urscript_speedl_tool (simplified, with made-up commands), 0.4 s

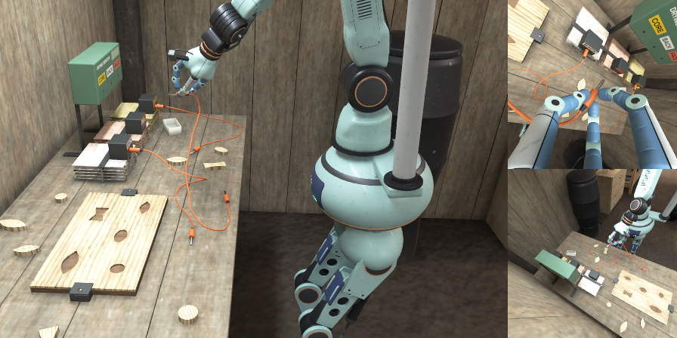R -184 427 1263, -52 79 32, 10 -31 94, 14, tips 0 -13 149, 16 9 146, -12 9 150. Base. Camera 1529, 2 47 88, 100 -3 0

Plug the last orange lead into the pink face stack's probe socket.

speedl(in_tool([-0.044, 0.134, 0.185, 0.27, 0.09, -0.23]), a=5)
rq_move(255)
set_thumb([0.000, 0.000, 0.000])
set_index([0.000, 0.000, 0.000])
set_middle([0.000, 0.000, 0.000])
set_base([0.000, 0.000, 0.000])
